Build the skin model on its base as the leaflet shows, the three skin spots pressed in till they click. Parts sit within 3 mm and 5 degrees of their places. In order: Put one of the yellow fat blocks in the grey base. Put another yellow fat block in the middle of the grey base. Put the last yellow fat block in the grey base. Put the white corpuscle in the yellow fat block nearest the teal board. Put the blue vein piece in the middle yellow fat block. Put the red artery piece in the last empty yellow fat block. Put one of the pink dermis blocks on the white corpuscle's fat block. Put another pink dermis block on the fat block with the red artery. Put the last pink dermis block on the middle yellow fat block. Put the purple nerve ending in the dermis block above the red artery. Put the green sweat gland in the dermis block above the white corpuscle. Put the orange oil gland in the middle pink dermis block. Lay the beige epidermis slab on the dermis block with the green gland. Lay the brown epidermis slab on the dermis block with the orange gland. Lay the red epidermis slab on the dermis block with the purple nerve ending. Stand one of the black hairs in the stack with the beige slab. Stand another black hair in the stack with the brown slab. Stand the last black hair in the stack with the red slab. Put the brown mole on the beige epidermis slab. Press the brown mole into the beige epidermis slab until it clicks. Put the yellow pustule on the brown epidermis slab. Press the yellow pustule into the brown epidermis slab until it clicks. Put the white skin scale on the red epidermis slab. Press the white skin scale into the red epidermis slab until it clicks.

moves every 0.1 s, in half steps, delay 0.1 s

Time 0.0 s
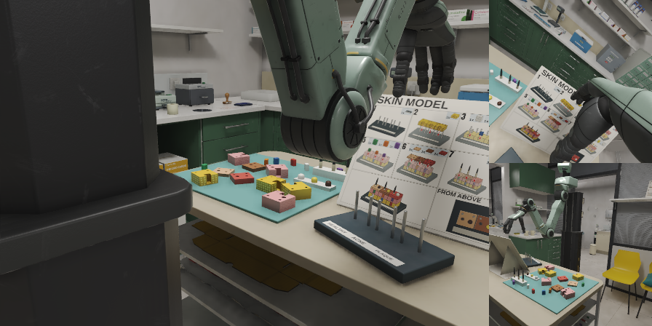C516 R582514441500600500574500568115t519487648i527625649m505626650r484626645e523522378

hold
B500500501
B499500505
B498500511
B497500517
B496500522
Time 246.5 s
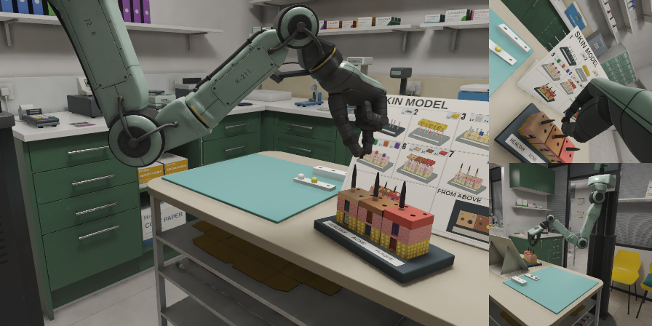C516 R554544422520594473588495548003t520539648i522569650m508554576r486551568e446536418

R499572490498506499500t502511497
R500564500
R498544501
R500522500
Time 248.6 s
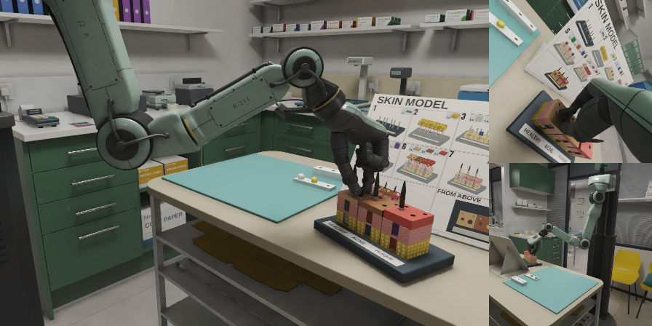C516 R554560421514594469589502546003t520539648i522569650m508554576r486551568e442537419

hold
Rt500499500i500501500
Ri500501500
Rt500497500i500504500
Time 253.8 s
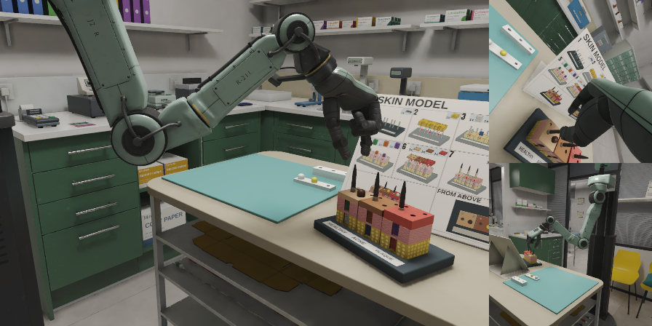C516 R552545438518594471586499551019t519529649i520583650m508553589r487548579e446536424

R488526594502488499500
R489530592502488499500
R489536592502486499500
R489538590501486498500
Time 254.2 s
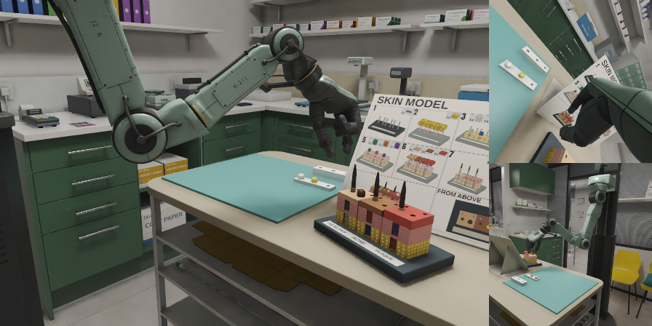C516 R550550457521594473581499558019t519529649i520583650m508553589r487548579e444536427

R489540590501488498500
R488542588502488499500
R490546586504488499500
R491548581504488499500
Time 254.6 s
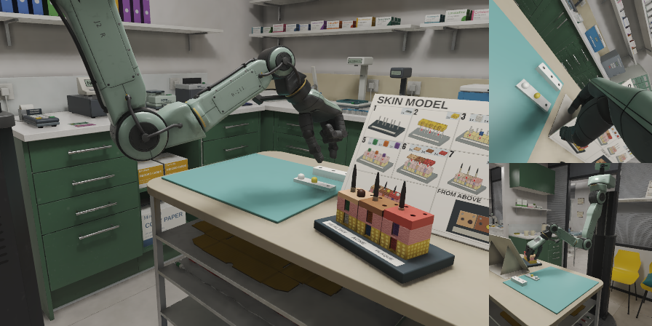C516 R547560480524594475574498567019t519529649i520583650m508553589r487548579e443536432

R490550571502490499500
R492548556501492498500
R497542534
R500532515502498499500
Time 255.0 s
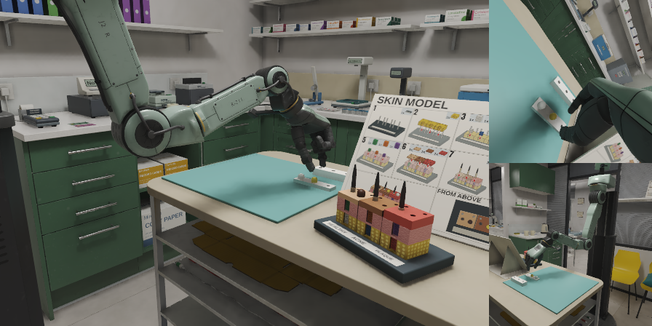C516 R545571494527594477570498571019t519529649i520583650m508553589r487548579e443536435

R501518504
hold
hold
R499500498
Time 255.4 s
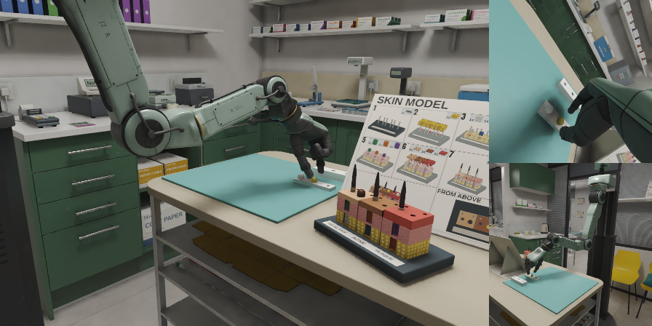C516 R545574495527594478570497572019t519529649i520583650m508553589r487548579e443536435

R499502498t500503500i500497500
R500512500502498499500t500506500i500494500
R500524500i501494500
R498524499t500505500i501493500
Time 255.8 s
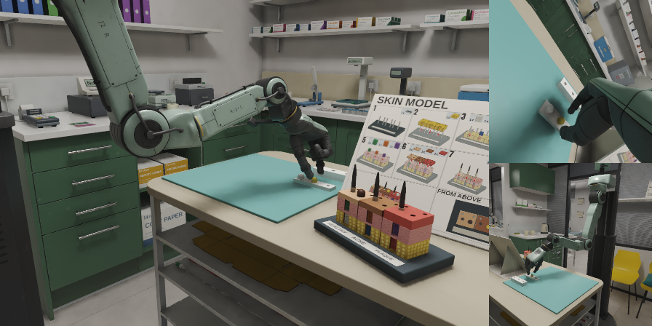C516 R545575495527594479569496572016t520532649i520581650m508553589r487548579e442536434

R498516501t500504500i501494500
R500508500t500504500i500494500
Rt500504500i501494500
Rt500505500i501493500
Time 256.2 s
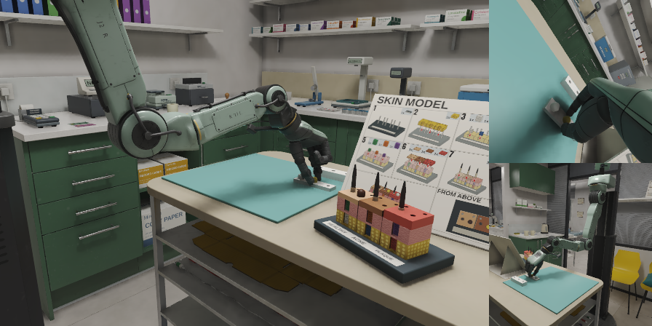C516 R545579495527594479569496572007t520537649i521573651m508553589r487548579e442536434

Rt500501499i500497499
Rt500504499i500494498m500500499
Rt500508497i501491496m500500496r500500497
Rt501511497i502489496r500500496
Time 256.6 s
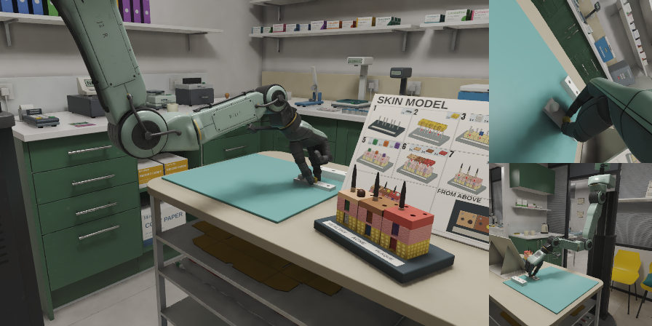C516 R545579495527594479569496572005t520538649i521571651m508553589r487548579e442536434

Rm500500496
R500496500i502489497m500500496r500500497
R500490500m500500496r500500497
R500484500t501508498i501491498m500500496r500500497
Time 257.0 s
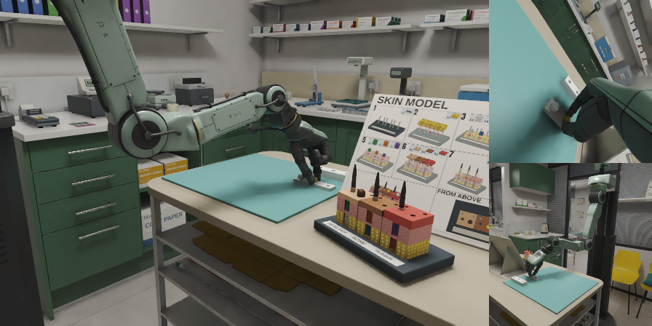C516 R545579495527594479569496572003t520539648i522570650m508553584r487548575e442536434

R498480501t501505499i501494498m500500496r500501497
R498486501t501504499i501495498r500501497
hold
Ri500495499m500500501r500501500
